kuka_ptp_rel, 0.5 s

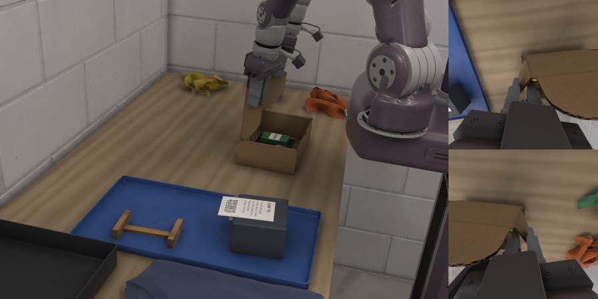R joints 28 16 28 110 17 22 -59, 383 -336 1000, 14 5 -99, 26 -97 -2, 17. L joints -41 21 32 90 -4 29 27, 386 -82 999, 11 -6 -99, -30 -96 2, 17. Torso joints 781. Base. Camera 115 1182 1476, 24 -87 -44, -95 -29 6

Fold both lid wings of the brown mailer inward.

R: PTP_REL {A1 -10.45, A2 -1.23, A3 -2.22, A4 7.28, A5 -19.69, A6 -7.85, A7 56.01}
R: GRIP(30.5)
L: PTP_REL {A1 -6.11, A2 6.59, A3 -2.57, A4 -9.06, A5 -7.11, A6 8.59, A7 38.23}
L: GRIP(30.7)
